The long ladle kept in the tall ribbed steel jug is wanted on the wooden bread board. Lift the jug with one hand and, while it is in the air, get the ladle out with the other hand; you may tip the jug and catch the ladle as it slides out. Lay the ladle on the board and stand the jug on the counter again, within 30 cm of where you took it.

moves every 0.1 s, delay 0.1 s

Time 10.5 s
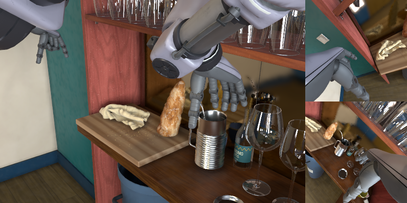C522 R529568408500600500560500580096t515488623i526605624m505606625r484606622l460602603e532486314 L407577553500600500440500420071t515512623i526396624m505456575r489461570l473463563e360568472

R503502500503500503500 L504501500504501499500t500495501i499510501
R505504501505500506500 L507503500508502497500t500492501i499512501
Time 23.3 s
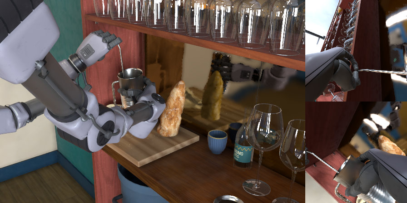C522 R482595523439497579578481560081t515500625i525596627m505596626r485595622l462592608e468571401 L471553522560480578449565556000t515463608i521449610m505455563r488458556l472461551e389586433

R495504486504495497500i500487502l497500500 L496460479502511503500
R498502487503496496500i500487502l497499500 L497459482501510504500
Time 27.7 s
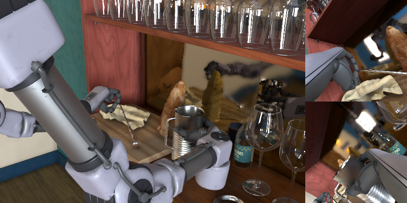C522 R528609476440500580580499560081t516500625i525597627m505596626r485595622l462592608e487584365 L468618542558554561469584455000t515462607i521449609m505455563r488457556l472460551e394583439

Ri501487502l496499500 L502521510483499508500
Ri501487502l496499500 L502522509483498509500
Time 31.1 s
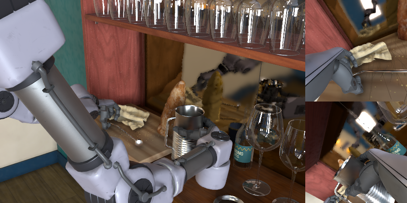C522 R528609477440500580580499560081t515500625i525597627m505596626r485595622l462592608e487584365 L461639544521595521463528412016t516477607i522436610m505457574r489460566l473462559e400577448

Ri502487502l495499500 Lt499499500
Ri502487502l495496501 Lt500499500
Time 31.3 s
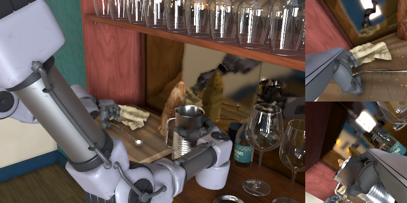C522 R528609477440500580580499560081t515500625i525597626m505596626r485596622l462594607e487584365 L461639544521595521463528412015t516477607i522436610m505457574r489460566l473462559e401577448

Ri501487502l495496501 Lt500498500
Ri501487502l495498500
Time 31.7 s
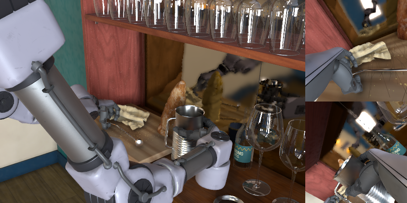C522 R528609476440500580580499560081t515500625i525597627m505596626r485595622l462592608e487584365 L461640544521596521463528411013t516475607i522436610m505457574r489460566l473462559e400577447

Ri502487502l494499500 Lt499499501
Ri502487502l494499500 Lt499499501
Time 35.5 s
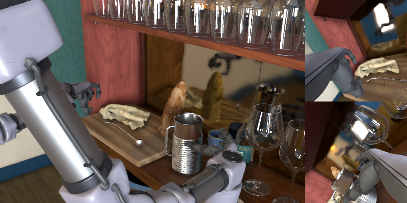C522 R538611459451500587587500549096t515488623i526606624m505606626r484606622l460603603e489585348 L447615533534585541478549416028t515484609i524423610m505457574r489460566l473462559e385589423

hold
hold
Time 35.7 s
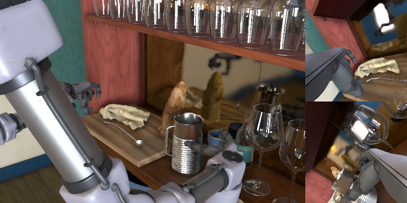C522 R538611459451500587587500549096t515488623i526606624m505606626r484606622l460603603e489585348 L447615533534585541478549416028t515484609i524423610m505457574r489460566l473462559e385589423

hold
hold
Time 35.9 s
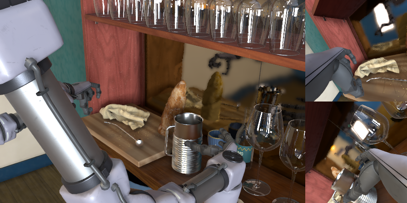C522 R538611459451500587587500549096t515488623i526606624m505606626r484606622l460603603e489585348 L447615533534585541478549416028t515484609i524423610m505457574r489460566l473462559e385589423

hold
hold
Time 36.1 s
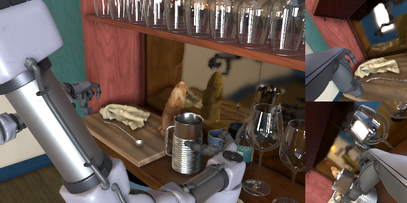C522 R538611459451500587587500549096t515488623i526606624m505606626r484606622l460603603e489585348 L447615533534585541478549416028t515484609i524423610m505457574r489460566l473462559e385589423

hold
hold
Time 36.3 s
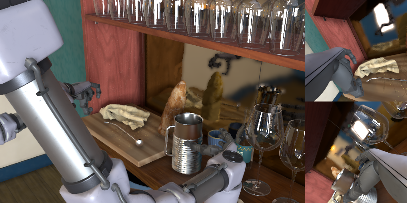C522 R538611459451500587587500549096t515488623i526606624m505606626r484606622l460603603e489585348 L447615533534585541478549416028t515484609i524423610m505457574r489460566l473462559e385589423

hold
hold
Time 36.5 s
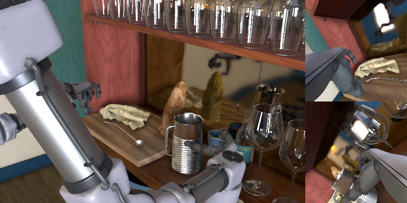C522 R538611459451500587587500549096t515488623i526606624m505606626r484606622l460603603e489585348 L447615533534585541478549416028t515484609i524423610m505457574r489460566l473462559e385589423

hold
hold
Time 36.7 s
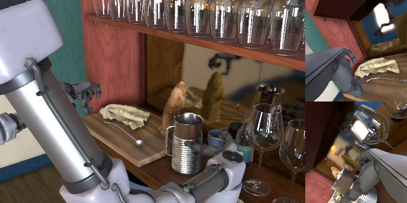C522 R538611459451500587587500549096t515488623i526606624m505606626r484606622l460603603e489585348 L447615533534585541478549416028t515484609i524423610m505457574r489460566l473462559e385589423

hold
hold
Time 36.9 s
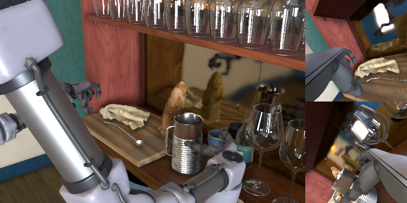C522 R538611459451500587587500549096t515488623i526606624m505606626r484606622l460603603e489585348 L447615533534585541478549416028t515484609i524423610m505457574r489460566l473462559e385589423

hold
hold
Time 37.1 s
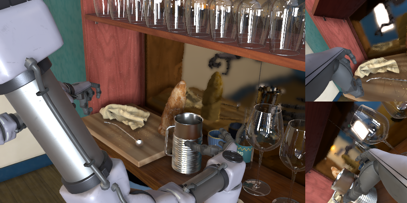C522 R538611459451500587587500549096t515488623i526606624m505606626r484606622l460603603e489585348 L447615533534585541478549416028t515484609i524423610m505457574r489460566l473462559e385589423

hold
hold
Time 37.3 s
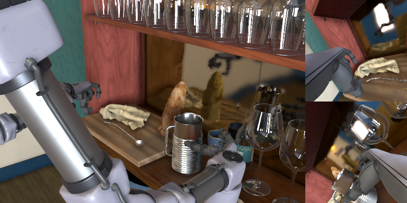C522 R538611459451500587587500549096t515488623i526606624m505606626r484606622l460603603e489585348 L447615533534585541478549416028t515484609i524423610m505457574r489460566l473462559e385589423

hold
hold
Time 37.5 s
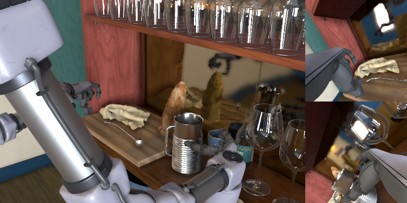C522 R538611459451500587587500549096t515488623i526606624m505606626r484606622l460603603e489585348 L447615533534585541478549416028t515484609i524423610m505457574r489460566l473462559e385589423

hold
hold
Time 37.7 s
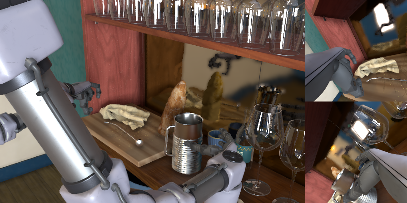C522 R538611459451500587587500549096t515488623i526606624m505606626r484606622l460603603e489585348 L447615533534585541478549416028t515484609i524423610m505457574r489460566l473462559e385589423

hold
hold
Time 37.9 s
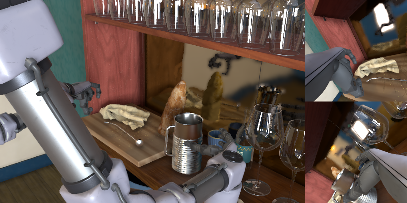C522 R538611459451500587587500549096t515488623i526606624m505606626r484606622l460603603e489585348 L447615533534585541478549416028t515484609i524423610m505457574r489460566l473462559e385589423

hold
hold
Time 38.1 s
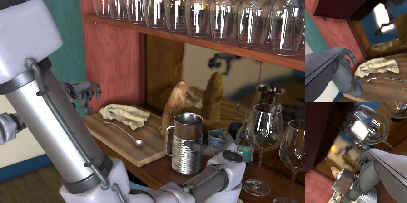C522 R538611459451500587587500549096t515488623i526606624m505606626r484606622l460603603e489585348 L447615533534585541478549416028t515484609i524423610m505457574r489460566l473462559e385589423

hold
hold
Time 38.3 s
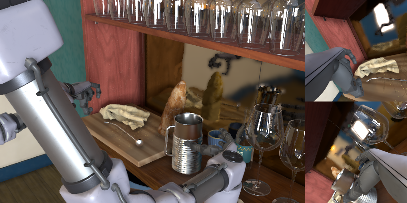C522 R538611459451500587587500549096t515488623i526606624m505606626r484606622l460603603e489585348 L447615533534585541478549416028t515484609i524423610m505457574r489460566l473462559e385589423

hold
hold
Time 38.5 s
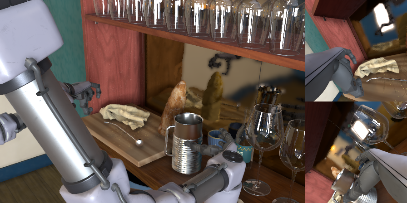C522 R538611459451500587587500549096t515488623i526606624m505606626r484606622l460603603e489585348 L447615533534585541478549416028t515484609i524423610m505457574r489460566l473462559e385589423

hold
hold
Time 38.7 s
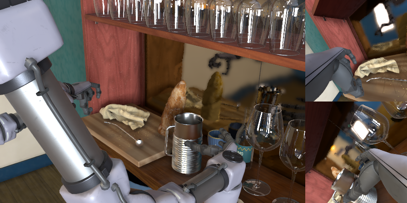C522 R538611459451500587587500549096t515488623i526606624m505606626r484606622l460603603e489585348 L447615533534585541478549416028t515484609i524423610m505457574r489460566l473462559e385589423

hold
hold
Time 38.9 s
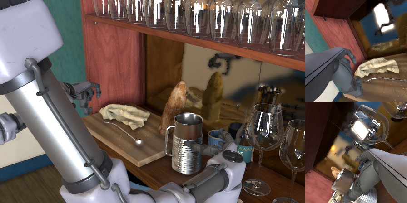C522 R538611459451500587587500549096t515488623i526606624m505606626r484606622l460603603e489585348 L447615533534585541478549416028t515484609i524423610m505457574r489460566l473462559e385589423

done
